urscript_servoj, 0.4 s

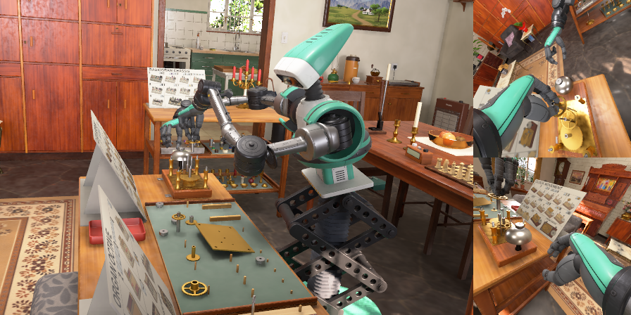R joints 104 70 -99 78 154 -55 -56, 591 -297 97, -6 52 -85, 71 62 33, 36, tips 15 21 124, 24 72 125, 7 72 126, -10 41 66, -21 40 59. L joints 90 19 -56 100 69 -84 13, 521 -70 194, 0 0 -100, -53 85 0, 2, tips 14 -36 124, 24 -53 126, 6 -54 125, -10 -42 60, -22 -40 54. Torso joints 133. Base. Camera 594 1579 595, -14 -95 -27, -99 12 8
servoj([1.8134, 1.2273, -1.7304, 1.3691, 2.6838, -0.9584, -0.9696]) # right
rq_move(159) # right
set_thumb([0.015, 0.021, 0.124]) # right
set_index([0.024, 0.072, 0.125]) # right
set_middle([0.007, 0.072, 0.126]) # right
set_ring([-0.010, 0.041, 0.066]) # right
set_little([-0.021, 0.040, 0.059]) # right
servoj([1.5653, 0.3328, -0.9806, 1.7468, 1.1982, -1.4632, 0.2320]) # left
rq_move(249) # left
set_thumb([0.014, -0.036, 0.124]) # left
set_index([0.024, -0.053, 0.126]) # left
set_middle([0.006, -0.054, 0.125]) # left
set_ring([-0.010, -0.042, 0.060]) # left
set_little([-0.022, -0.040, 0.054]) # left
set_torso([0.133])
set_base([0.000, 0.000, 0.0000])

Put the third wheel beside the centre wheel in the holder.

rq_move(160) # right
set_little([-0.022, 0.040, 0.059]) # right
servoj([1.5479, 0.3331, -0.9915, 1.7524, 1.1798, -1.4444, 0.2343]) # left
rq_move(255) # left
set_thumb([0.014, -0.041, 0.123]) # left
set_index([0.023, -0.050, 0.125]) # left
set_middle([0.007, -0.052, 0.124]) # left
set_ring([-0.010, -0.042, 0.059]) # left
set_little([-0.021, -0.040, 0.055]) # left
set_base([0.000, 0.000, -0.0001])
